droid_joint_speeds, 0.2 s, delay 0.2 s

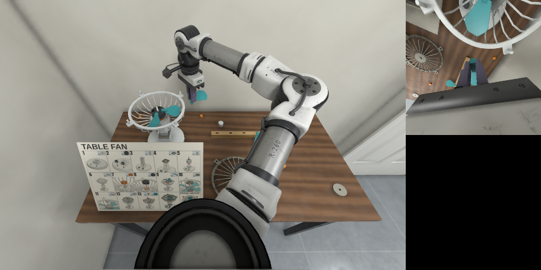R joints 42 102 -87 91 -78 93 -77, 782 45 270, 0 -1 -100, 80 60 0, 13. Torso joints 671. Base. Head 0 52. Camera 246 0 696, 62 0 -78, 0 -100 0

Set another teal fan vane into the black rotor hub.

[-0.19, 0.02, 0.06, -0.08, 0.01, 0.08, -0.59, 1.00, 0.000, 0.000, 0.000, 0.00, 0.00, 0.00]
